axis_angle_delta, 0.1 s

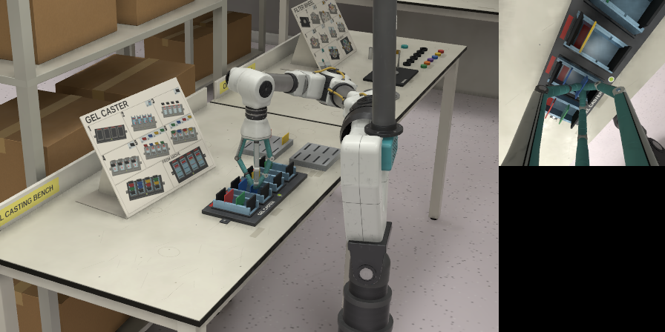R 364 -235 953, 0 2 -100, -98 20 1, 0, tips 0 -6 199, 4 4 199, -3 4 199. Base. Camera -172 1802 1953, 24 -88 -41, -96 -27 1

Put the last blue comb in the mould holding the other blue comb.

position: 0.0 0.0 -0.1; thumb: 0.0 0.3 -0.2; index: -0.4 -0.2 -0.2; middle: 0.3 -0.2 -0.2
base: 0.0 0.0 0.0
